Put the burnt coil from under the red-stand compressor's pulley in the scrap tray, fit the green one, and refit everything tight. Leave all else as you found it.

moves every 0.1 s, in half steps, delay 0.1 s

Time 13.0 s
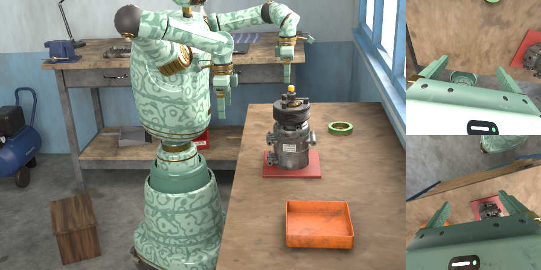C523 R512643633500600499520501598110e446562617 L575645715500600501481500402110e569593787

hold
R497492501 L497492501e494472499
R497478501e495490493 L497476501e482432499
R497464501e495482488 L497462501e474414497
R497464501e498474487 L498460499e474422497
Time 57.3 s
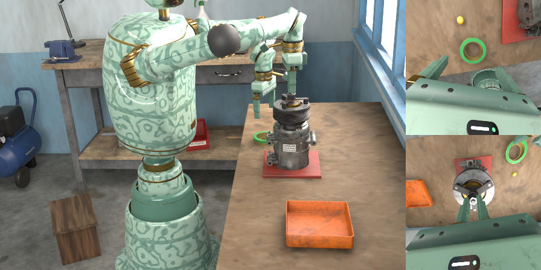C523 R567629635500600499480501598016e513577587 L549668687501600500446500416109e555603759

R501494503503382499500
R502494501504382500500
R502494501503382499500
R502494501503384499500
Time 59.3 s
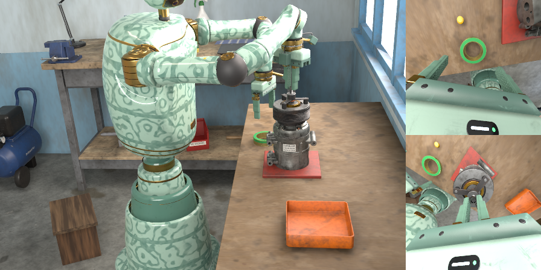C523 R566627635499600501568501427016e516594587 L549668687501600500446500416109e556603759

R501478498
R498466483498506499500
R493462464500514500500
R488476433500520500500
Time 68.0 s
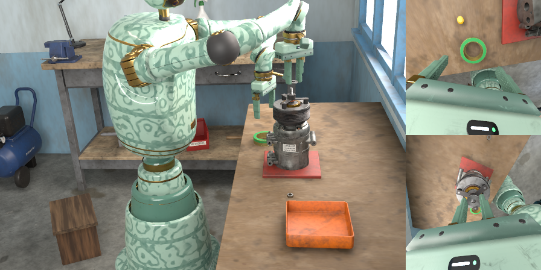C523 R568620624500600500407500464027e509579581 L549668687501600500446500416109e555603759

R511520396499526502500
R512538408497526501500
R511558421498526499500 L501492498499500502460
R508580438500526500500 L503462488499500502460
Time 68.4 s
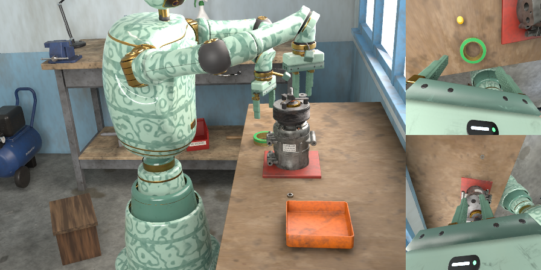C523 R571627602499600500401499484027e505585573 L549668687500600500445500416109e555603759

R505592452500526500500 L508426474500500500460
R504598465498528499500 L508404466500500500474
R503600471499528497500 L509396464
R503602474499526497500 L509396464
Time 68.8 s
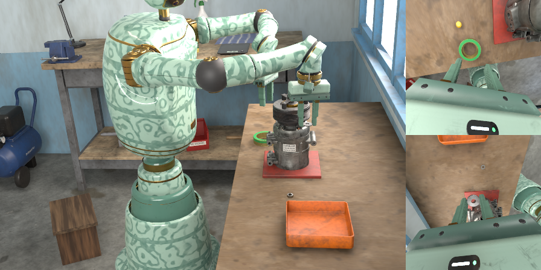C523 R572648592499600500400499505027e503597570 L551652681500600500446500416044e556589753

R503602474500526500500 L511396460
R502602476500526500500 L516406449
R504602477498526499500 L521418436
R503602479499526497500 L526440418
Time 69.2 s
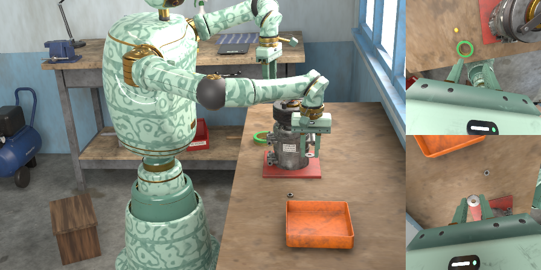C523 R573671586499600500403499524027e503609570 L554630671500600500446500416044e554575742

R503600483501526498500 L530462404
R501588491501522498500 L533484399
R501568498498516499500 L536502398
R502546501 L533508403
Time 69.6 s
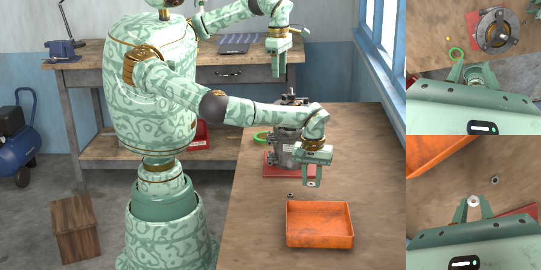C523 R573691582500600500409500541027e504619574 L561623650499600500446500416044e550574718

R499526502500502500500 L528508415
R499510502 L517508447
hold
hold
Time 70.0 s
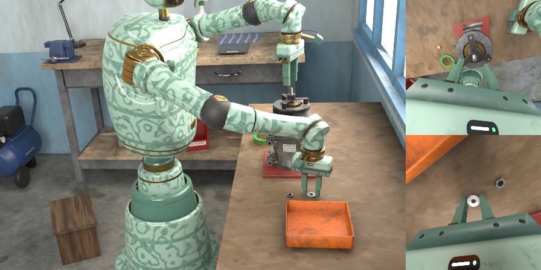C523 R573696582500600500410500543027e505621575 L565625635499600500446500416044e544578704

hold
L500500500
hold
hold
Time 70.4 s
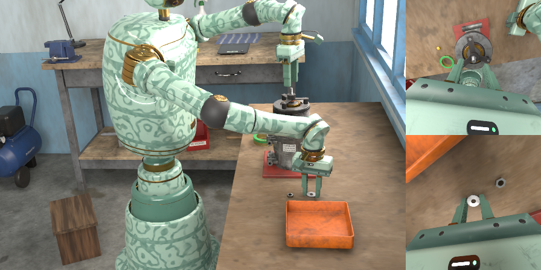C523 R574696582500600500410500543027e505621575 L565625636500600500446500416044e545578705

L501540498
L501574498
L501560498
R497500501 L500526500
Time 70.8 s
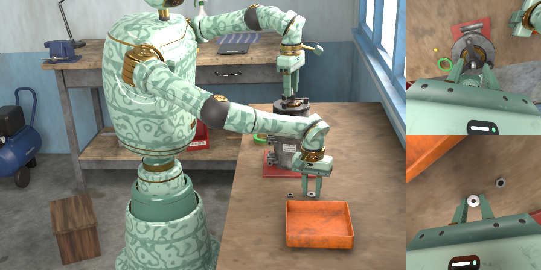C523 R574696582500600500410500543027e505621575 L565636635500600500446500416044e547584705

R497500501
hold
R499500502500500500500
R499500502500500500518 L500500500500500500471
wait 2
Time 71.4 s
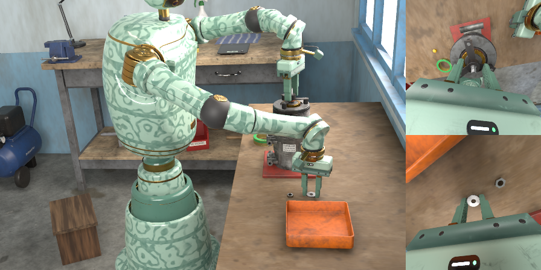C523 R573696582500600500410500543027e504621575 L565637635500600500446500416044e547584705

hold
hold
hold
hold
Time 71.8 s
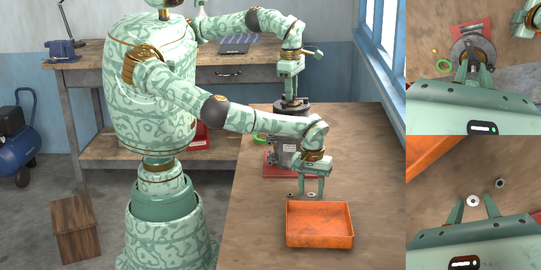C523 R573696582500600500410500543045e504621575 L565637635500600500446500416026e547584705

R500500500
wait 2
L499464502
L499428502
L497412501
L501416503
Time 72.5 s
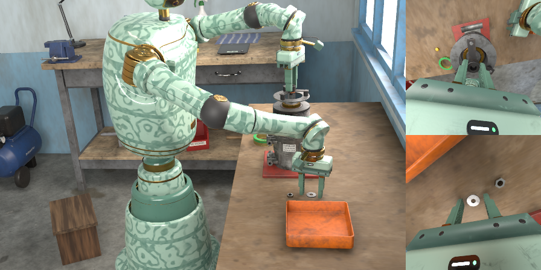C523 R573696582500600500410500543045e504621575 L565625635500600500446500416025e545578704

L512430516
R500496500 L526450536
R500472500500502500500 L546474561
R501442503500510500528e498462483 L560494581
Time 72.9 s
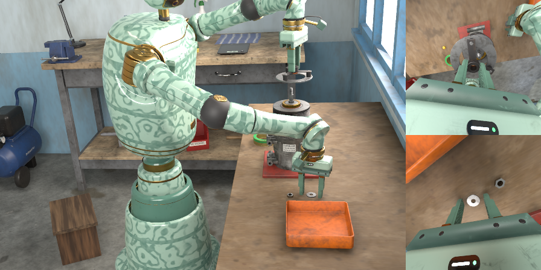C523 R573694582500600500410500544045e504620574 L572614643500600500446500416025e545573709

R499416506500532500500 L564506590
R496400511499556502500 L565512588
R494394518499568502500 L560528581
R495396525500570500500 L554550575
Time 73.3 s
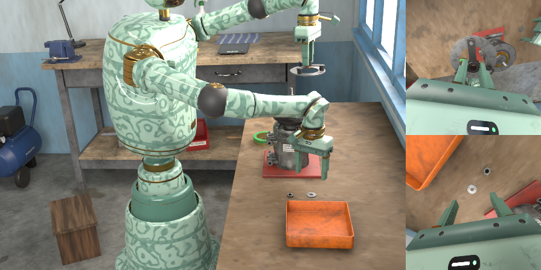C523 R573674585500600500431500573073e503607570 L586618661500600500446500416025e552576724

R494396527499570502500 L542574559
R494396527499570502500 L531590543
R494396527499570502500 L521598528
R494394527499572502500 L516604521
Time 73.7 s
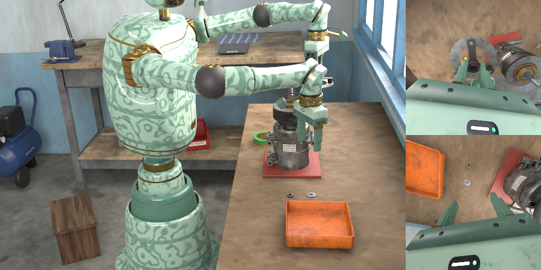C523 R572651591500600500477500597073e503593569 L594637671500600500446500416025e556589733

R494396531499570502500 L512604519
R492400537500570500500e499418522 L511606518
R491410552498570499500e501422531 L511606518
R488424569497570501500 L512604516
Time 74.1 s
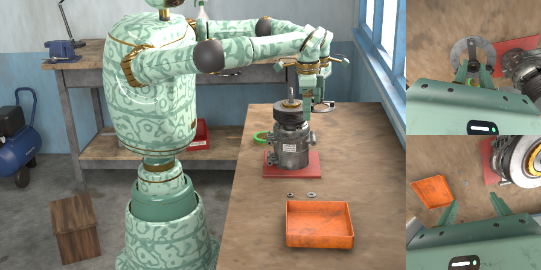C523 R571630599501600500530500595073e503576574 L597661675500600500446500416025e557603736

R487452587499568502500 L512606516501500498500
R487474599500570500500 L511602513
R484494604500570500500 L505592507
R483502601500568500500 L501576503
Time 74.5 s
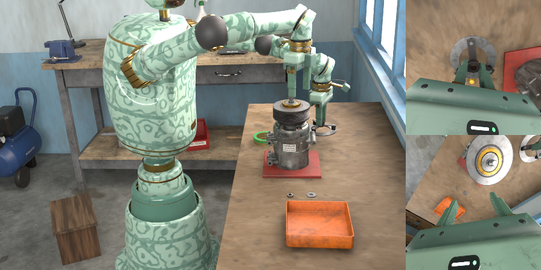C523 R569624620500600499574500567073e506565585 L599684678500600500445500416025e556616735

R485506586500558500500e518482545 L498550499
R489504567501544498500e514492531 L499526497
R492502537501526498500e509498517 L499508497
hold
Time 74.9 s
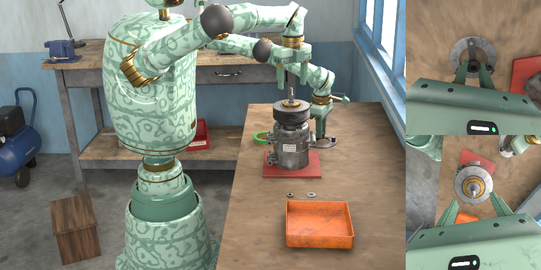C523 R567625635500600500592500538073e509562593 L599692678500600500445500416025e554620732

R500500500
hold
hold
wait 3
R498526499
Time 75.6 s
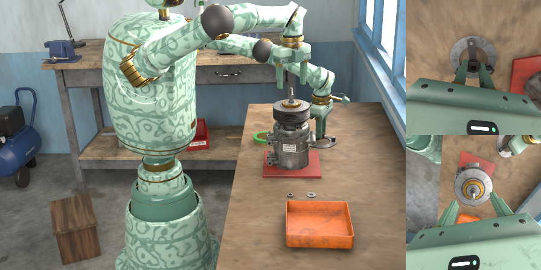C523 R567625635500600500593500538073e509562593 L599692678500600500445500416025e554620732

R498554499
R498566499
R498560499
R497540501
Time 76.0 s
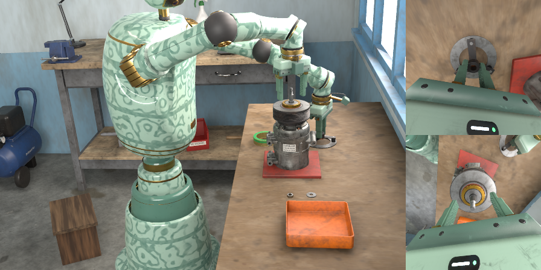C523 R567638635500600500593500538073e511568591 L599692678500600500445500416025e554620732

R497520501 L498500499
R498508499
hold
hold
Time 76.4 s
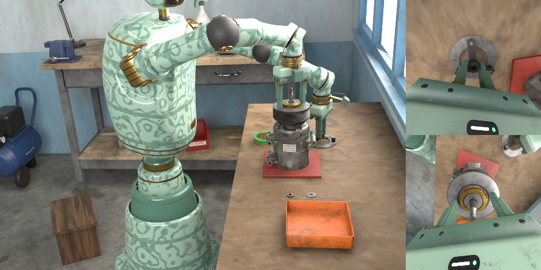C523 R567641635500600500593500538073e512570591 L599692678500600500445500416025e554620732

R499498502500500500472 L498502499500500500519
hold
hold
hold
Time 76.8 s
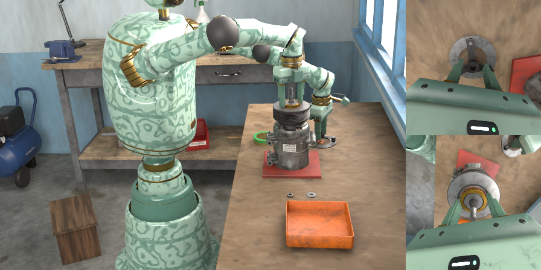C523 R567641635500600500593500538056e512570591 L599692678500600500445500416044e554620732

hold
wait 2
R500498500502450501500 L500480500
R500496500502400501500 L500462500
R500496500502382501500 L498452499494498499500
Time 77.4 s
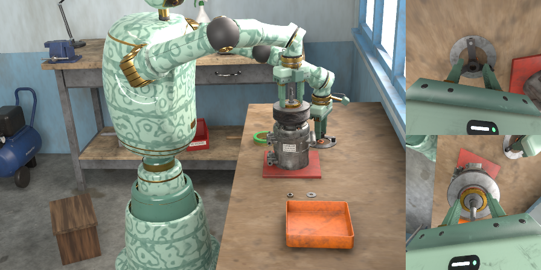C523 R567641635500600500581500559056e513573589 L599690678500600500445500416044e555618733

R502496501503378499500 L498448499487496502500
R502496501503380499500 L499448495475492504500
R502496501503382499500 L497448489463488504500
R502496504503382499500 L496446491458486506500
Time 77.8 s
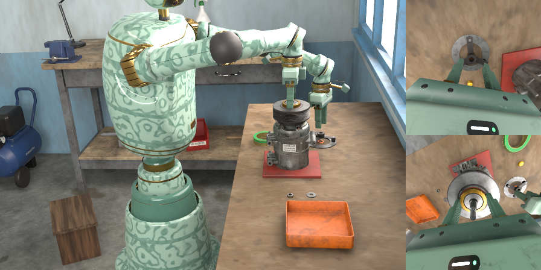C523 R566641635500600499503501600056e514582586 L599679677499599486449488415044e556615744

R502496504504382500500 L494446490455486506500
R502496504504380500500 L487446490457488507500
R501496503502380501500 L477448492456488509500
R501496503502382501500 L469454489456488509500
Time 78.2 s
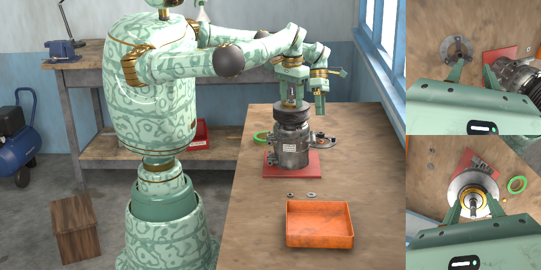C523 R567640635500600500424500565056e515590585 L597667675497589455459458419044e553617759

R501496503503380499500 L462460490456490512500
R501496503503382499500 L457468491456490512500
R501496503502382501500 L452472491455490514500
R501496503502380501500 L449476492455492514500
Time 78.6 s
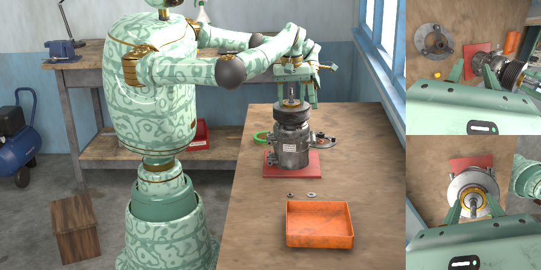C523 R566640635500600500402500482056e515598585 L588659673496569428471430434044e547624772

R503496502502382501500 L451478493457494515500
R503496502502382501500 L450480494457494515500
R503496502501380498500 L450480494457494515500
R503496502501380498500 L451480488456496516500
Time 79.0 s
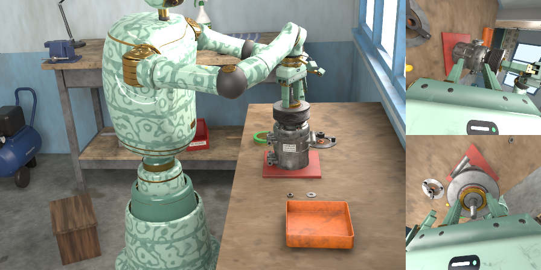C523 R566640635499600500453499412056e516606587 L577653671494542410483410459044e538634780

R503496502503382499500e501514505 L454480480456498516500
R503496502503382499500e500500500 L462482469458500517500
R502496504503390499500e502496501 L475486460460500518500
R502496504503430499500 L486492455471498511500
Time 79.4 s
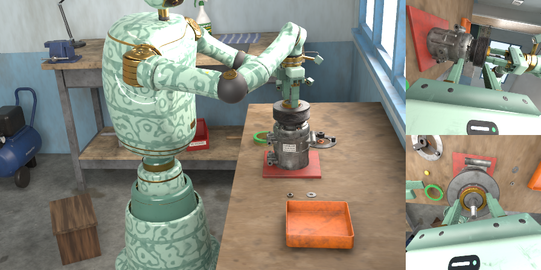C523 R566640634500600499539499408056e516607588 L568649666492511401496401489044e529648777

L493498459486498504500e499526465
L498498476495500501500e505508480
Le502502492
L500500500
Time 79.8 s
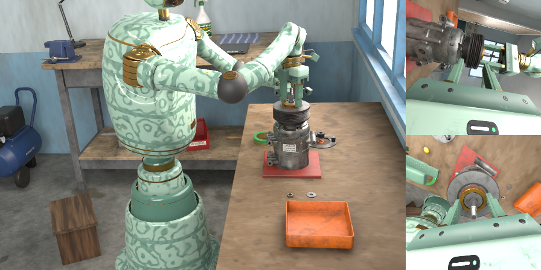C523 R566640634500600499556499417056e516608588 L567648659493500400500400500044e529651772

hold
R504496505503500499536
R504496505503508499500
R502498504503522499500
R497500501500558500500
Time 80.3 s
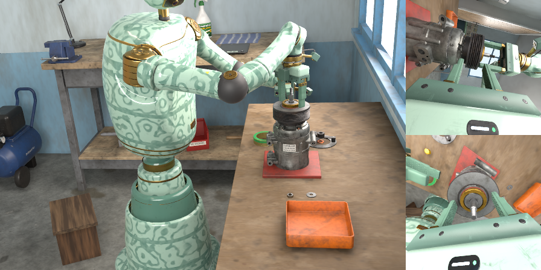C523 R567640635500600500553500415092e517607588 L567648659493500400500400500044e529651773

R496498500500596500500
R498498499500612500500
R500500500500616500500
R499500502500616500500
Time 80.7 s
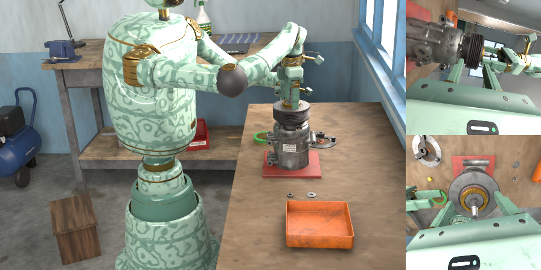C523 R567640635500600500484500401092e516599586 L567648659493500400500400500044e529651772

R497498501498616499500
R497498498498616499500
R498498499500616500500
R500498500500616500500
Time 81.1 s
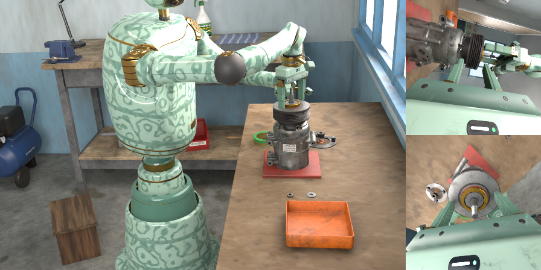C523 R567640635500600500414500450092e515590585 L567648659493500400500400500044e529651772

R499498502498616499500
R497498501498616499500
R498498499500614500500
R498498499500614500500
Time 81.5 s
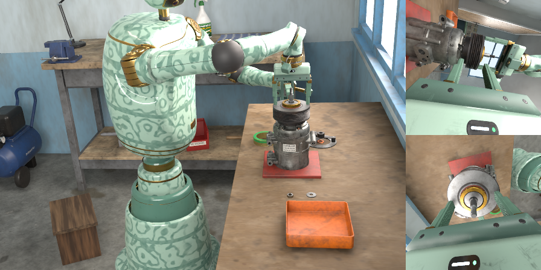C523 R567640635500600500406500535092e514582586 L567648659493500400500400500044e529651772

R498498499497616501500
R497500501497616501500
R499500502498616499500
R498498499498616499500
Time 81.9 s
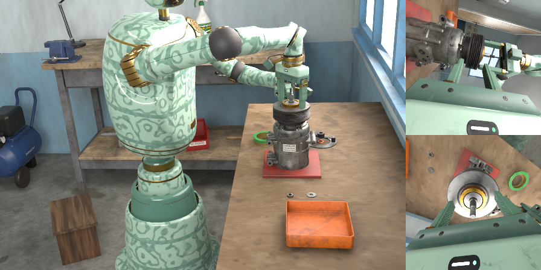C523 R567640635500600500468500595092e513573589 L567648659493500400500400500044e529651772

R498498499498614499500
R499498502498614499500e496476514
R499498502498616499500e500494504
R498498499498616499500e498498499
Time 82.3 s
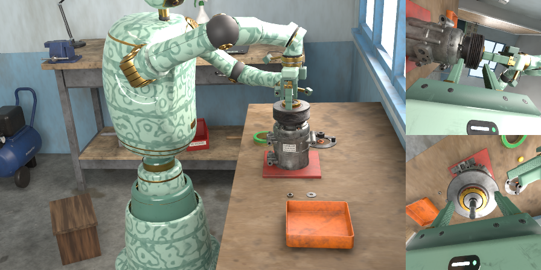C523 R567640635500600499552501585092e512568592 L567648659493500400500400500044e529651772

R498500499499606497460e497496498
R499498502501566498460
R500498500500524500468
hold
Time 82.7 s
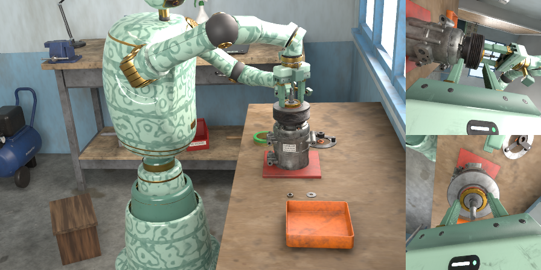C523 R567640635500600500592500539056e511568592 L567648659493500400500400500044e529651773

hold
hold
R500498500500450500500
R500498500502400501500
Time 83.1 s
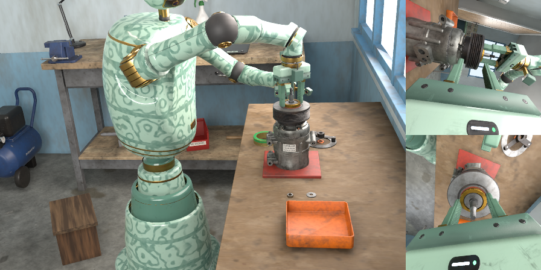C523 R567640635500600500586500551056e512569591 L567648659493500400500400500044e529651773

R500498500502382501500
R500498500502380501500
R499498502503380499500
R499498502503382499500
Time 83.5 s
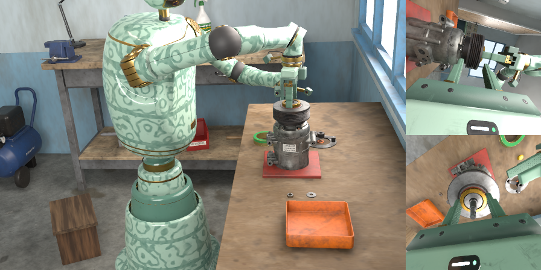C523 R567640635500600499515501599056e513578587 L567648659493500400500400500044e529651773

R499498502503380499500
R499498502503382502500
R499498502503382502500
R499498502502382501500
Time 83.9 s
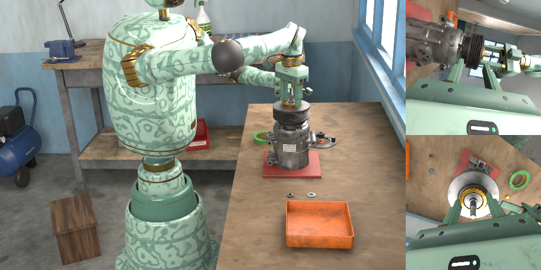C523 R567640635500600500431500573056e514587585 L567648659493500400500400500044e529651773

R499498502502384501500
R499498502502384501500
R499498502502382501500
R499498502502382501500
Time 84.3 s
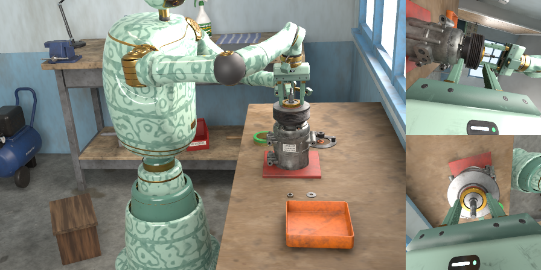C523 R566640635501600500400501492056e515595585 L567648659493500400500400500044e529651773

R499498502501382503500
R499498502501382503500
R499498502502382501500
R500498500502382501500
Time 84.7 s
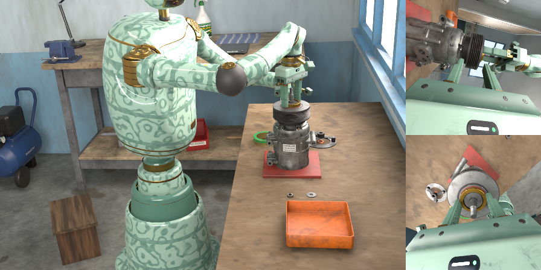C523 R566640635500600500444500417056e516603586 L567648659493500400500400500044e529651773

R500498500500382500500
R500498500501382498500e500522507
R498498499503382499500e501512503
R498498499502390501500e500504500
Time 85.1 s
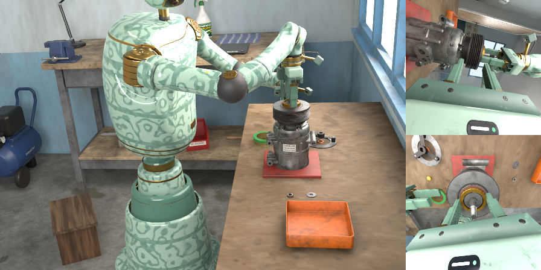C523 R566640635500600500529500404056e516608587 L567648659493500400500400500044e529651772

R497498501502432501500
R497498501502476501500
hold
hold
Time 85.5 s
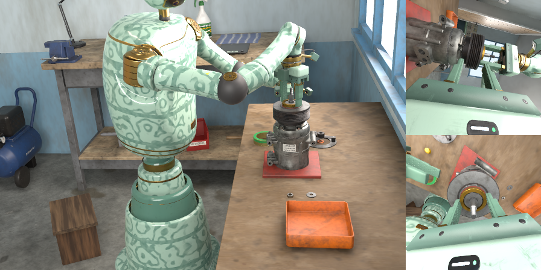C523 R566640635500600500557499418056e516608588 L567648659493500400500400500044e529651773

R498498499502508501536
R498498499502522501500
R497498501500560500500
R499500502500596500500
